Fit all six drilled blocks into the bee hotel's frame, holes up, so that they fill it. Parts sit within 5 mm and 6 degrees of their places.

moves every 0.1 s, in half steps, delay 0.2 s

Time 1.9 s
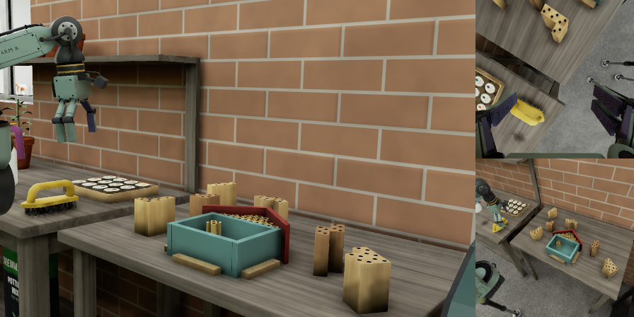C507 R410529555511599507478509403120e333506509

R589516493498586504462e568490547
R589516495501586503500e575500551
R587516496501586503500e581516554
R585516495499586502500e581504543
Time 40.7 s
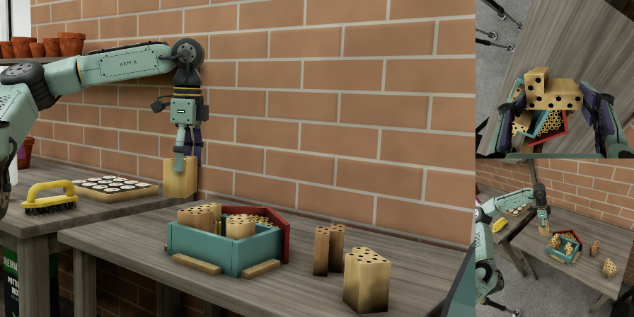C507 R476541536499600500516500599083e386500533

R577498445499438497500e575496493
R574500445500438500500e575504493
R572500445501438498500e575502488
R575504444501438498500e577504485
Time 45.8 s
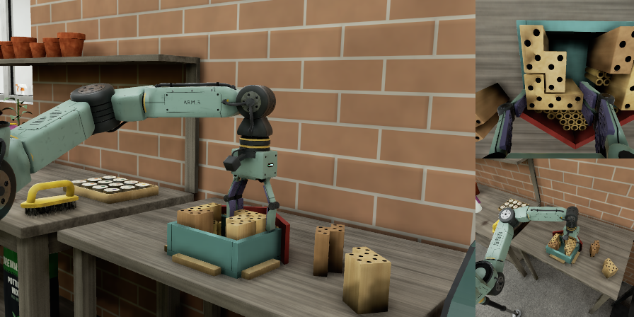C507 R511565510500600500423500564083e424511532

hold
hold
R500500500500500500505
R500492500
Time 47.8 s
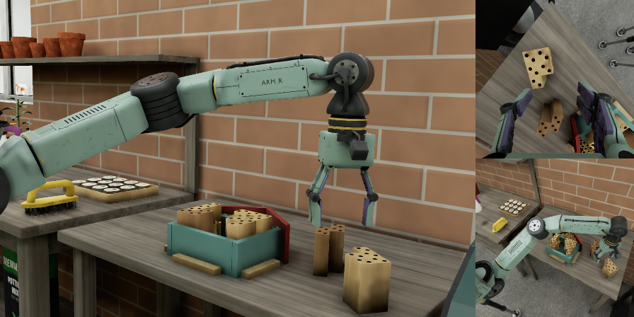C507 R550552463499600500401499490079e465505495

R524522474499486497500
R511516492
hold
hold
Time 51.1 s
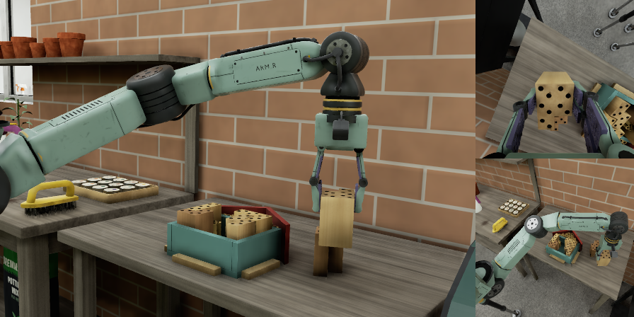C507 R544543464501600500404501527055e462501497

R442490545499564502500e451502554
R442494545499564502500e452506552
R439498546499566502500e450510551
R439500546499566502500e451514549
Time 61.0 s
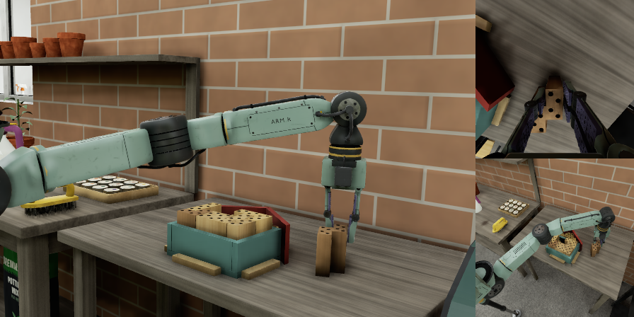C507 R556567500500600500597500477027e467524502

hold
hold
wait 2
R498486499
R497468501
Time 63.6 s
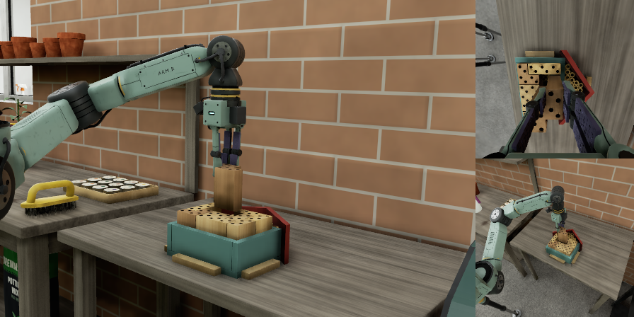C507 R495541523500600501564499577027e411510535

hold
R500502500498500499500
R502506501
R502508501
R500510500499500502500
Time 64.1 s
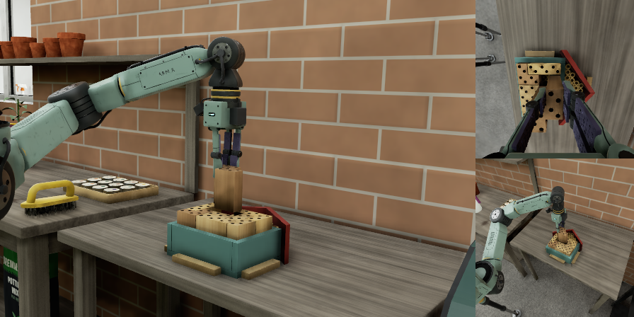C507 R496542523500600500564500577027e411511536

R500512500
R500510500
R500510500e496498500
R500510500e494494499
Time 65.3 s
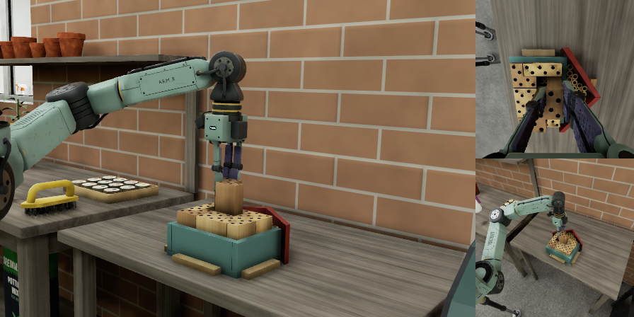C507 R496549523500600500564500577027e410510536

R500510500
R500508500
hold
R500502500
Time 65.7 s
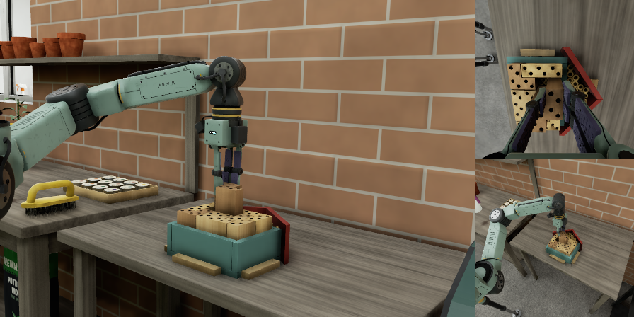C507 R496551523500600500564500577027e410512536

hold
hold
R501510503496500503500
R502520505494500504500
R503526504
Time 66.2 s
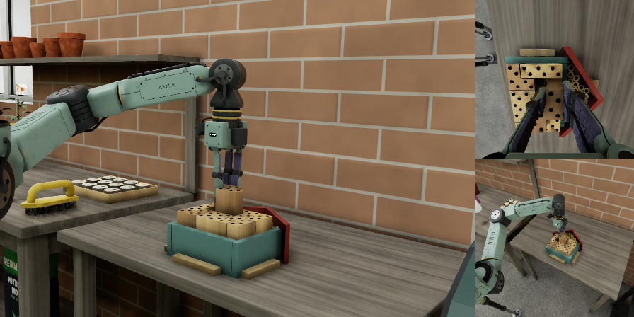C507 R496552523500600500564500577027e410512537

R500522500
R498520499500500500500
R497522501e495504502
R498524499501500498500
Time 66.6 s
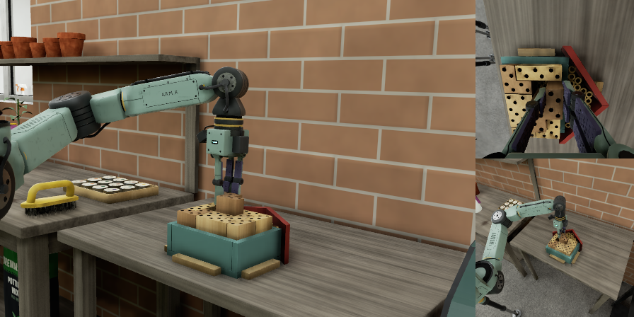C507 R497557524498600497564504577027e410515537

R497522496504500496500
R497520496
R498520499
R500514500500500500500
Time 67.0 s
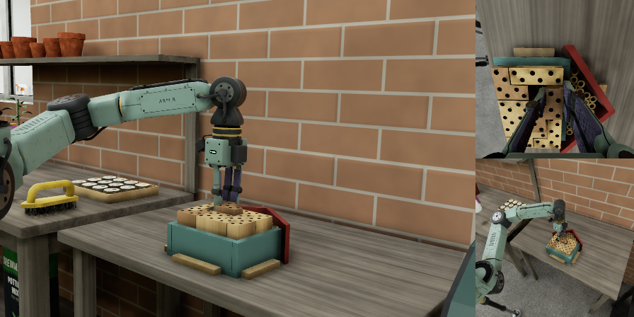C507 R496562523499600499564501577027e409517538

hold
hold
R500500500
hold
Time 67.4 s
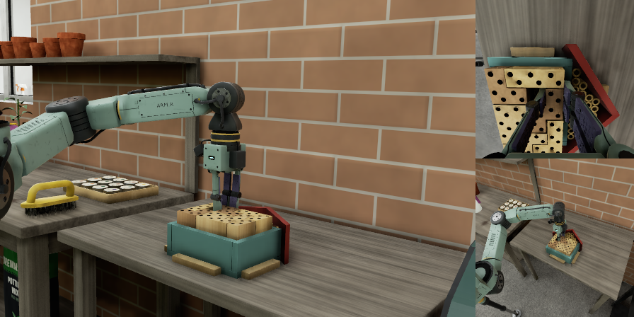C507 R496564523500600500564500577027e408518539

hold
hold
R500500500500500500510
R500500500500500500505
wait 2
R500500500500500500505
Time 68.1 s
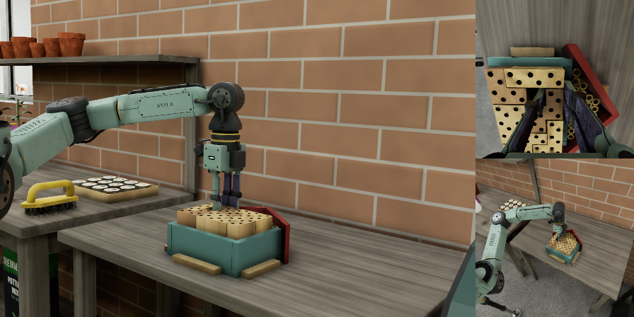C507 R496564523500600500564500577032e408518539

R500494500
R500484500
R500462500
R500440500500500500540
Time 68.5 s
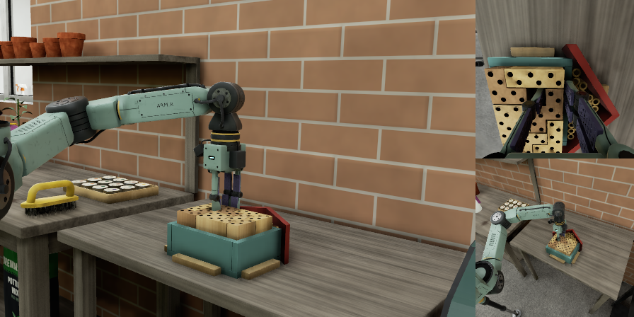C507 R496564523500600500564500577037e408518538

R502422501500500500540e507458486
R500414500500500500540e509452482
R500416500500500500540e511458483
R500430500500500500540e512468486
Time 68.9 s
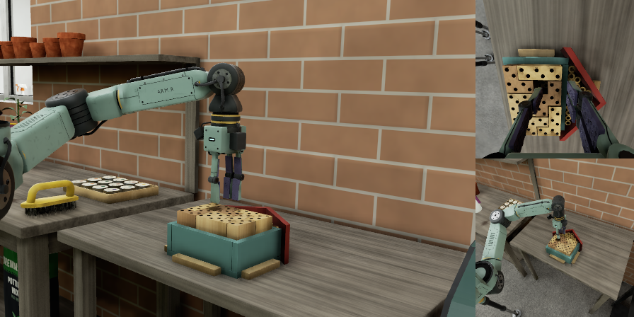C507 R496552523500600499564500577047e409512537

R500450500500500500540e508476488
R500470500502500501540
R500486500500500500538
R500496500
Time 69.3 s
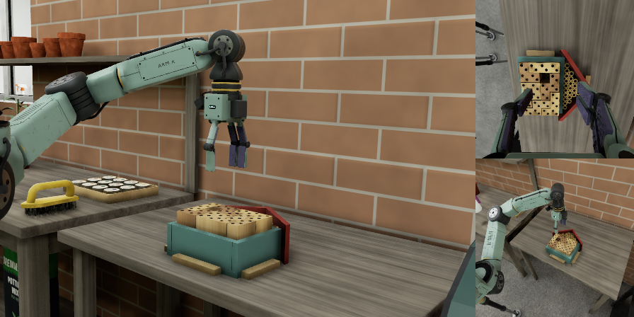C507 R496537523500600500564500577082e411505534

hold
hold
hold
R500500500
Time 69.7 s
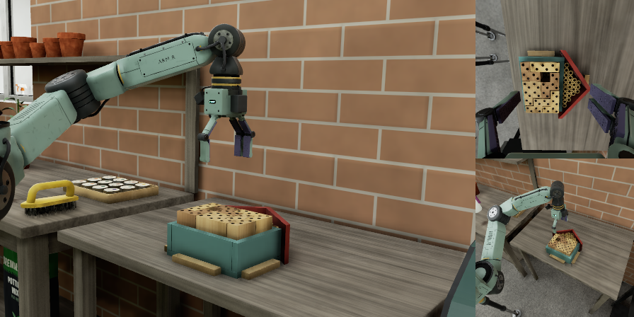C507 R496535523500600499564500577117e411504533

hold
hold
hold
hold
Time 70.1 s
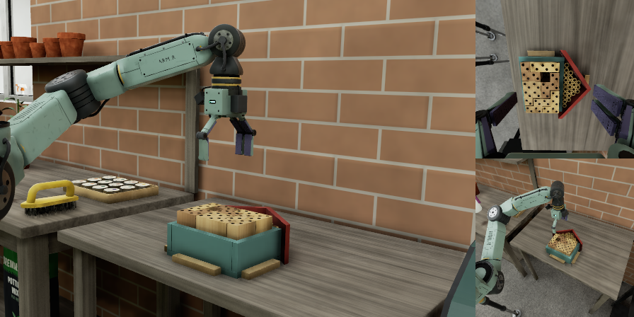C507 R496535523500600500564500577120e411504533

hold
hold
hold
hold
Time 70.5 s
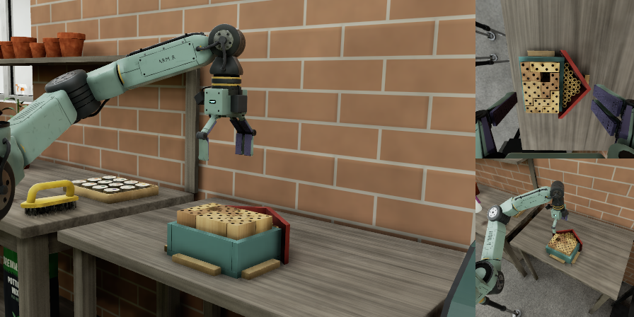C507 R496535523500600500564500577120e411504533

done
